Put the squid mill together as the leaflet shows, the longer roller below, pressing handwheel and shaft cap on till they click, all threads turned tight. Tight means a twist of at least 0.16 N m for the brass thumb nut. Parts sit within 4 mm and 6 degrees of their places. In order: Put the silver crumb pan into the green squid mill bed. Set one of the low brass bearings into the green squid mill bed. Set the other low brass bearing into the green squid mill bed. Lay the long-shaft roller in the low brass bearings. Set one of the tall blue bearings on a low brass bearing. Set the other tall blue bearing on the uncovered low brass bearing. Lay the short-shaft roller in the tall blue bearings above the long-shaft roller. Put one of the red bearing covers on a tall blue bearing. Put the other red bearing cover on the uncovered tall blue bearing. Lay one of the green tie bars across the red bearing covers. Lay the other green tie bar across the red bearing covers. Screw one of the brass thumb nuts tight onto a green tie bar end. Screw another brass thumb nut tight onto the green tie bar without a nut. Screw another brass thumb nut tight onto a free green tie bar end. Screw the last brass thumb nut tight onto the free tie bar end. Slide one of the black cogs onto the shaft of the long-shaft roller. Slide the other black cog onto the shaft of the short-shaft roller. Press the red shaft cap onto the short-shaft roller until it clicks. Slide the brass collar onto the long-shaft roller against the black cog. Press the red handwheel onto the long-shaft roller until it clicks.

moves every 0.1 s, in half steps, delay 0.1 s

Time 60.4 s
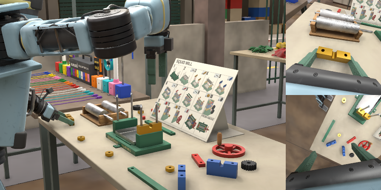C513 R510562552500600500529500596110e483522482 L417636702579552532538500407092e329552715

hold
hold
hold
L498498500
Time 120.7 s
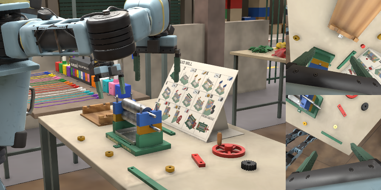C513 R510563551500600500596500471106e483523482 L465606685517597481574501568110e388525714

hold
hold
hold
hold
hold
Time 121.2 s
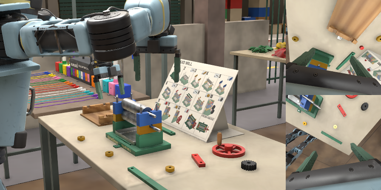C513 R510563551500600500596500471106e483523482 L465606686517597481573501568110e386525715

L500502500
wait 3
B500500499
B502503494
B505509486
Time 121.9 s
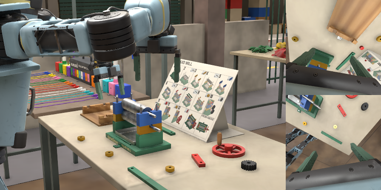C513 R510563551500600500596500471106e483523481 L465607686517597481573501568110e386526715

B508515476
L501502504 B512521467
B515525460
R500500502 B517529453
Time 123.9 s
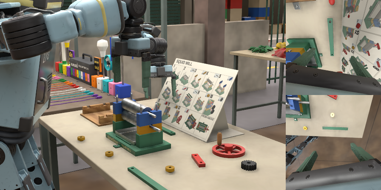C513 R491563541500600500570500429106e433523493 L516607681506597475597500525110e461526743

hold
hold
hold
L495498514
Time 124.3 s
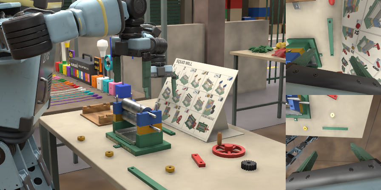C513 R491563541500600500570500429106e433523493 L517607681506597475597501525110e461526744

L489496531
L478494555498500500500
L469492574
L459496586498500500500
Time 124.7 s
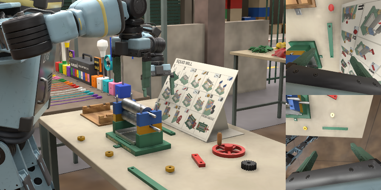C513 R491563541500600500570500429106e433523493 L514606687506596474597501525110e457526749

L454500590498500500500e432496560
L452506590
L454508588
L458514591
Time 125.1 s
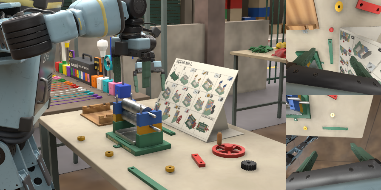C513 R491563541500600500570500429106e433523493 L505606706506596473597501525110e442525762

L473518591
L504522590
L533526585e505506497
L559532572e536508481
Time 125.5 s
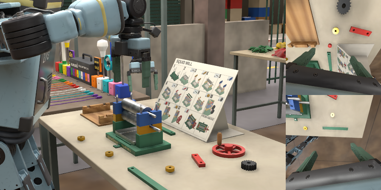C513 R491563541500600500570500429106e433523493 L500609726506596473597501525110e431528768

L570538559502500500500e554518468
L569548547e558528461
L563550538503500497500
L542546527
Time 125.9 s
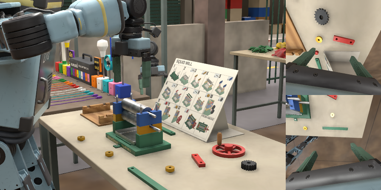C513 R491562541500600500570500429106e433523493 L513617740506596473597501525110e441532762

L526530514
L512516505
hold
hold
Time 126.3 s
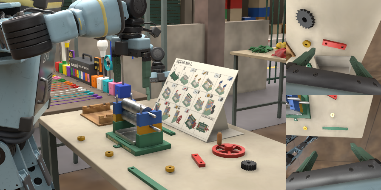C513 R491563541500600500570500429106e433523493 L520625744506597475597500525110e447538757

hold
L500514502500498500500
L499530502
L499546502502498500500
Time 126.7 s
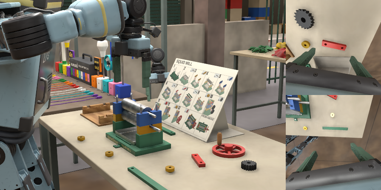C513 R491563541500600500570500429106e433523493 L520627744506597475597500525110e447538757

L499552502
L500546500
L502534500
L500518500
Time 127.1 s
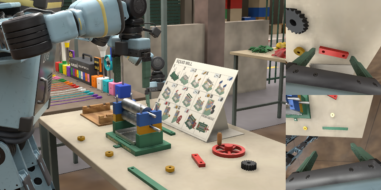C513 R491563541500600500570500429106e433523493 L519637744507597475597500526110e449544754

hold
hold
L500500502500500500460
L500500500500500500460
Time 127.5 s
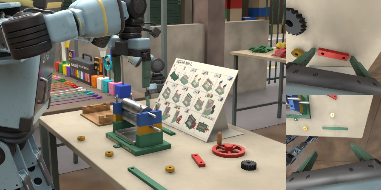C513 R491563541500600500570500429106e433523493 L519638744507597476597500526110e450546753

L500500500500500500460
L500500500500500500460
L500500500500500500490
L500500500500500500490
L500500500500500500490
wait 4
L500484500e499484506
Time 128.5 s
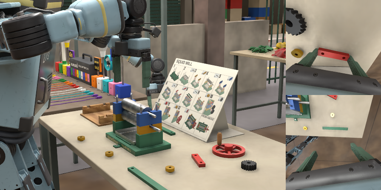C513 R491563541500600500570500429106e433523493 L519638744507597475597500526092e450546753

L498464499e493470514
L485438489500496502500e477452530
L466420480500494502500e459440543
L448422463500494502500
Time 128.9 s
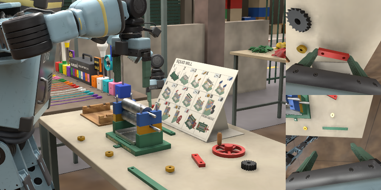C513 R491563541500600500570500429106e433523493 L518631743507597476596500527092e447540757

L442428448500494502500
L437440437501494504500
L441444428499492504500
L447450420499492502500
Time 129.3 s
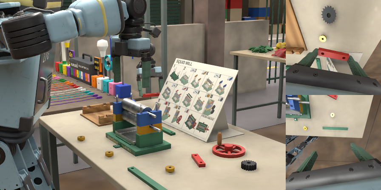C513 R491563541500600500570500429106e433523493 L506616733507597477595500532092e436529766

L454454414500494502500
L460454411500494502500e502478500
L465456408500494500500e515476492
L470460404500494500500e525480486
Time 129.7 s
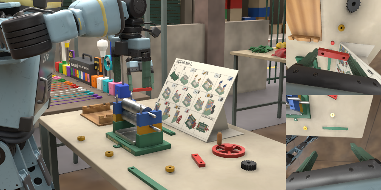C513 R491563541500600500570500429106e433523493 L496605715507597478593501537092e432525768

L474462401498494500500e534480479
L476464401498494500500
L477468399500494500500
L481468398500494500500
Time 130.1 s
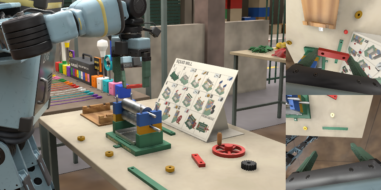C513 R491563541500600500570500429106e434523493 L490597694508597478591501541092e439520763

L481472398500494500500e561476446
L483476397498494499500e561476440
L482480395497494497500e563478429
L481490398500494498500e564486425
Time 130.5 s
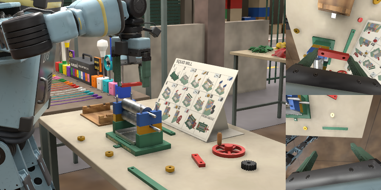C513 R491562541500600500570500429106e433523493 L486591671510597478589501545092e452515752

L484490403500494498500e556488425
L486498427498496499500e540496439
L490500453498498499500
L495502479
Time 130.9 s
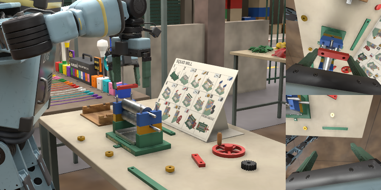C513 R491563541500600500570500429106e433523493 L482589651513597478587500549092e464513736

hold
hold
hold
L498506507
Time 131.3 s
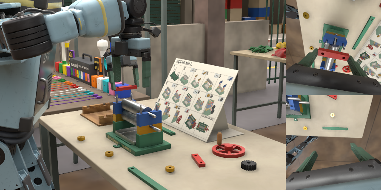C513 R491563541500600500570500429106e434523493 L481589649513597478587500549092e466513734

L495514512
L493520514
L493520512
L496520507
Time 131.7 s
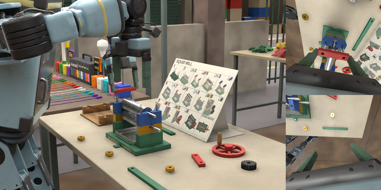C513 R491563541500600500570500429106e434523493 L480592651513597478587500549092e465515735

L499518502
L500518502500500500500
L500516500
hold
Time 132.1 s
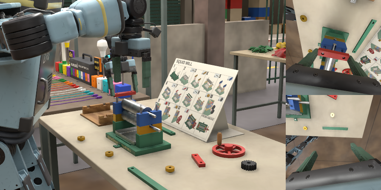C513 R491563541500600500570500429106e434523493 L480596651513597477587500549092e465517736

L500508500
hold
hold
L500504500
L500502500
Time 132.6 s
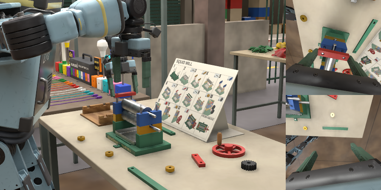C513 R491563541500600500570500429106e434523493 L480596651512596477587501549092e465518736

L500502502
L501502504
L499502504
L497502503
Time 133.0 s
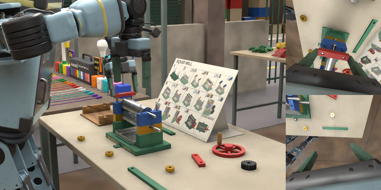C513 R491563541500600500570500429106e434524493 L480596651512596477587501549092e465518736

L498502499
L500502498
L502502500
L504500501
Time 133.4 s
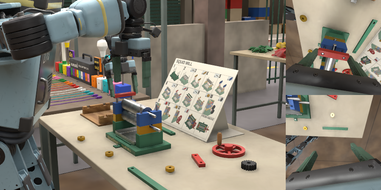C513 R491563541500600500570500429106e434523493 L480597651512597477587500549092e466518736

L502498501
L500500502
L499502502
L500504502
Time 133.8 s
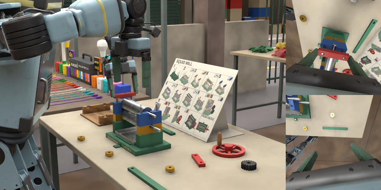C513 R491563541500600500570500429106e434523493 L480597651513597477587500549092e466518736

hold
hold
L500500502
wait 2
L499504502
L499508504
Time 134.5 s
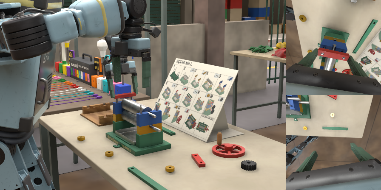C513 R491563541500600500570500429106e434523493 L480597651513597477587500549092e466518736

L499510504
L499510504
L499510504e501498496
L499510504
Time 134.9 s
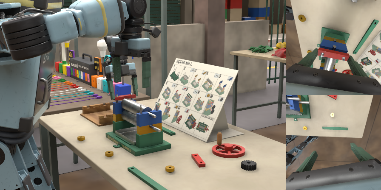C513 R491563541500600500570500429106e434523493 L480599651513596477587500549092e466520736

L499510504
L499514504
L499512504
L499510504
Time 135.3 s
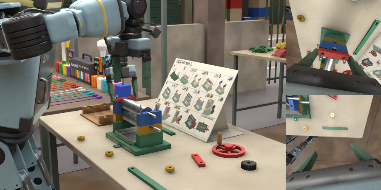C513 R491563541500600500570500429106e433523493 L480601651513596477587500549092e466520736

hold
hold
hold
L500500502500500500500
hold
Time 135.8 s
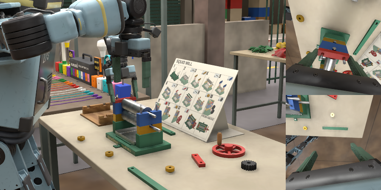C513 R491563541500600500570500429106e433523493 L480602651513596477587500549092e466520735

hold
hold
L500500500
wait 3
L500500500500500500514
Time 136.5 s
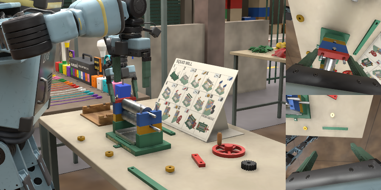C513 R491563541500600500570500429106e433523493 L480602651513596477587500549092e466520735

hold
hold
hold
R502502501500500500504 L500498500
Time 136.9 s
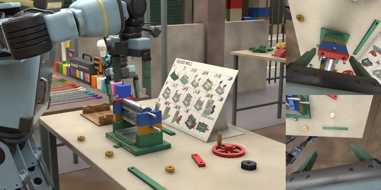C513 R491563541500600500570500429106e433523493 L480602651513596477587500549106e466520735

R510512508500504502500 L499488502500500502500
R523526517500508502500 L499472506
R541546531499514504500 L502446516504500501500
R556562542499518504500 L504426532507500502500
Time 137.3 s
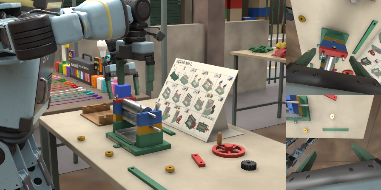C513 R495567543499600500567501426110e436524494 L480597652513597478587500549106e465519736

R563570546499520504500 L508428558509500504500
R565572546499522504500 L511440578509500504500e451462553
R567572545499522502500 L512450590509500504500
R569572547498522500500 L511456596509500504500
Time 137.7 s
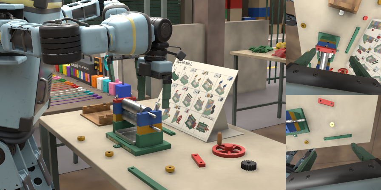C513 R508582553494600500555503416110e450529504 L482583666511598484587498549106e458510745

R569572547498522500500 L512462598509500504500
R569572545500522498500 L514464598510500506500
R569572545499522496500 L514466598510500506500e445498543
R567574547499522496500 L512468598510500506500e446498538
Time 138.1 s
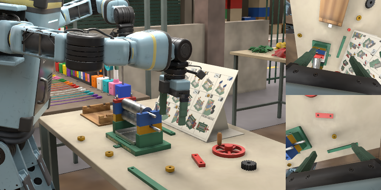C513 R523597563494600500540502408110e462536518 L485574687507599491587498549106e444509757

R566574550499522496500 L512468600508500506500e448502533
R563576548499522494500 L514468599508500506500
R561574549500522492500 L513466594508500506500
R554570544500520492500 L510468584508500506500
